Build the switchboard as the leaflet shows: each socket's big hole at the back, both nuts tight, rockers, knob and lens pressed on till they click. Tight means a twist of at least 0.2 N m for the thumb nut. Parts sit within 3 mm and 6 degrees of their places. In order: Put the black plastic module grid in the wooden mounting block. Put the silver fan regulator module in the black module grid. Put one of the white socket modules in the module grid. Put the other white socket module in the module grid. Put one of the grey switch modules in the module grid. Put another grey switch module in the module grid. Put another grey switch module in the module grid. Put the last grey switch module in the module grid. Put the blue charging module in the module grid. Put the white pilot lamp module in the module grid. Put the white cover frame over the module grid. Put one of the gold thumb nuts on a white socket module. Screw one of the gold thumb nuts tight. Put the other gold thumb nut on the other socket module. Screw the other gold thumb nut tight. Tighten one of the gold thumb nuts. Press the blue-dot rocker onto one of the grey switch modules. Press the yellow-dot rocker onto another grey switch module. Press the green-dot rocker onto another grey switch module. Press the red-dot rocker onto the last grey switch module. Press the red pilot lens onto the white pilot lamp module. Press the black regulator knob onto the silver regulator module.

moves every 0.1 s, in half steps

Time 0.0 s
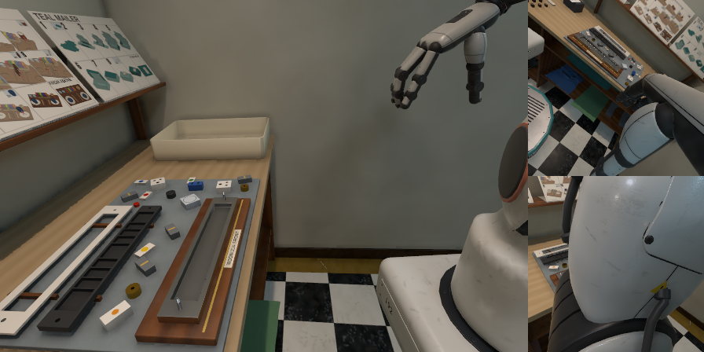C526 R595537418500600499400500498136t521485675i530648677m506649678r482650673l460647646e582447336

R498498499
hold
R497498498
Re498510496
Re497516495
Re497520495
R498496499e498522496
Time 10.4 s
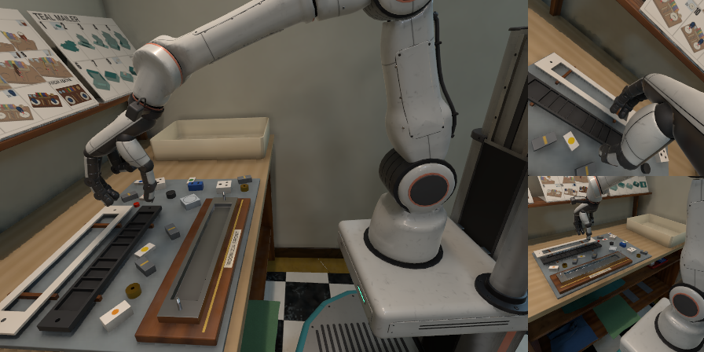C526 R416574384501600501400501507066t521523677i534610678m509611678r486557594l469555585e549484385

R454526416499502502500
R467540436
R480554461
R492554484
R500544497
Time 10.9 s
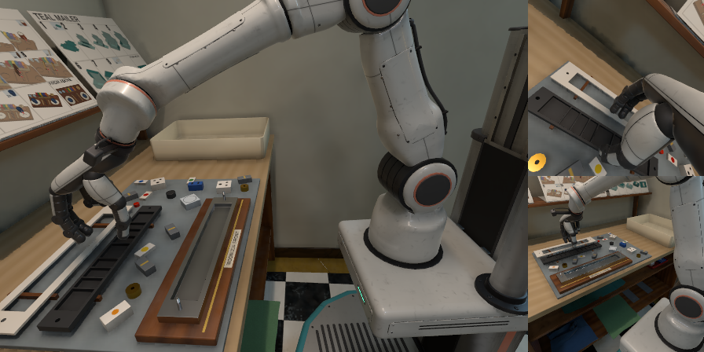C526 R408584369501600501400501508066t522523677i534610678m509611678r486557594l469555585e538487382

R503526502
R502510504
hold
hold
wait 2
R503498502
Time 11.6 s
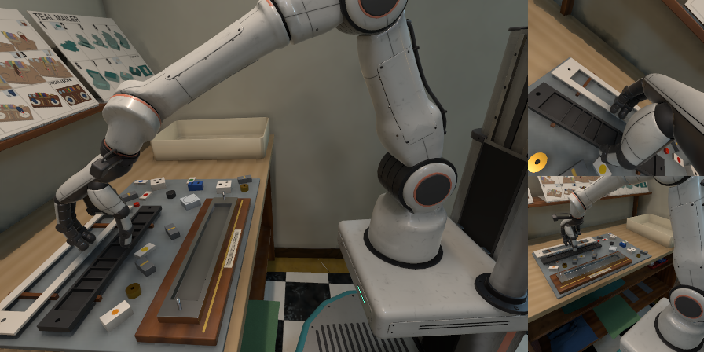C526 R408589369500600500400500508066t521523677i534610678m509611678r486557594l469555585e537488382

R503496502
hold
hold
hold
R510508500
R514520498499500502500
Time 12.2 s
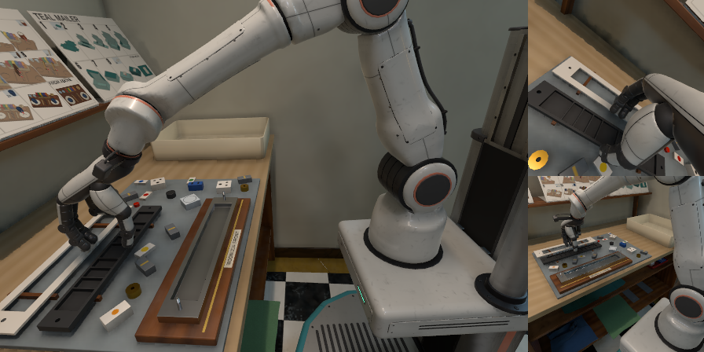C526 R409590369501600500400501508066t521523677i534610678m509611678r486557594l469555585e537488382

R511524499
R504522501
R502522501
R502522501
R502512501
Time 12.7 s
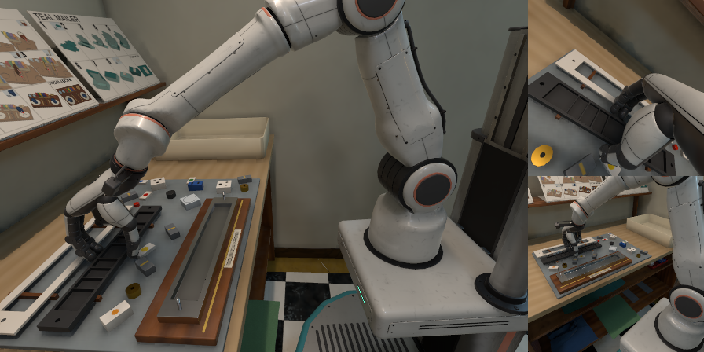C526 R409597369500600500400500508067t522523677i534610678m509611678r486557594l469555585e536488382

hold
hold
Rt500505500i500495500m500495500
hold
Ri500495500m500495500
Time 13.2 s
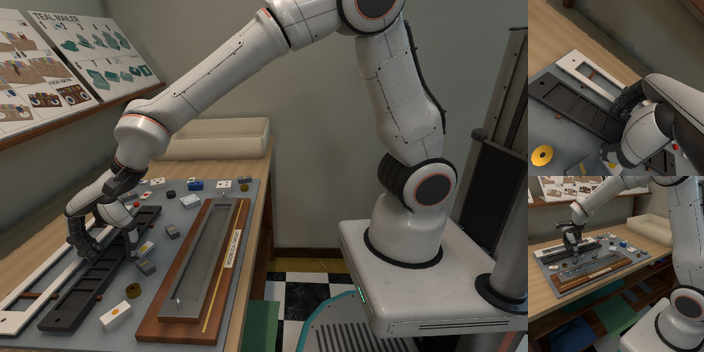C526 R409597369500600500400500508058t522526677i534606678m509606678r486557594l469555585e536488382

Rt499504500i500495500m500495500
Rt499504500i500495500m500495500
Rt500504500i500495500m500495500
Rt500504499i500498499m500499499r500500499l501500499
Rt501511498i499496499m500496498r500500496l501501496
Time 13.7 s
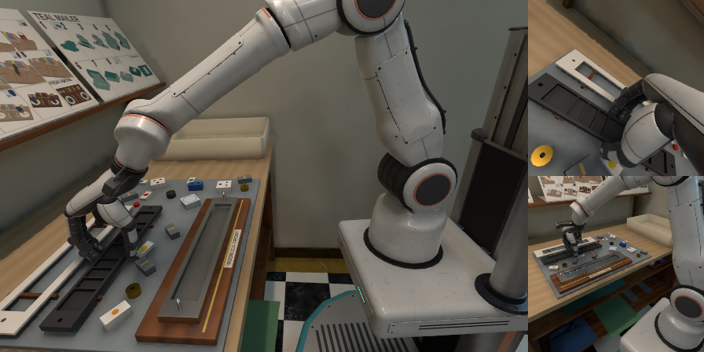C526 R409597369500600500400500508053t521528677i534602678m509602678r486557594l470555585e536488382

Rt501519496i499493498m500493497
Ri499491499m500492498r500500496l501501496
R502496501t501519497i499490499m500491498r500500496l501501496
R502492501t501518497i499490498r499500496
R502486501r499501496l500500497
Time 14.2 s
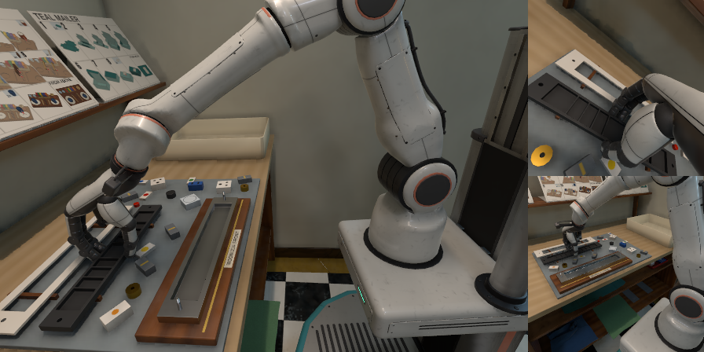C526 R409597369500600500400500508051t521530676i533602678m509602678r486557587l470557578e536488382

R502482501r500501496l500500497
R502478501
R502472501r500501496l500501497
R503462500
R503452500
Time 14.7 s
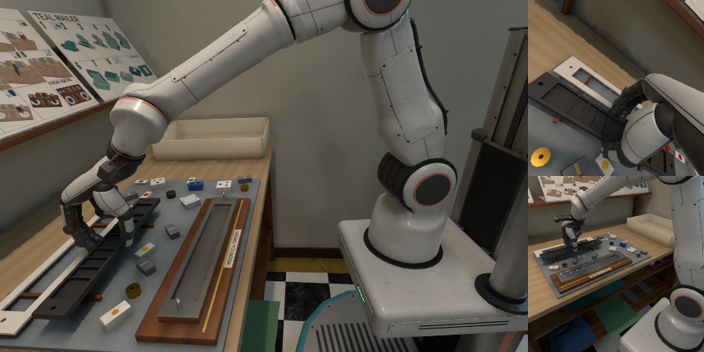C526 R410589369500600500400500508051t521529676i533601678m509602678r486558581l469558574e539487382

R513446500r499502499l500501498
R532444502
R560454501
R588476501r500502499
R606492502
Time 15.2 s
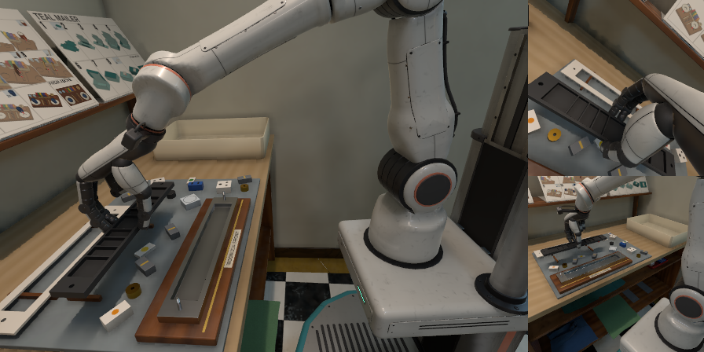C526 R421579369499600500400499508051t521530676i533601678m509602678r486560580l469559572e553483383

R611498501
R611500501
R608500501501500496500
R603500502
R596502501
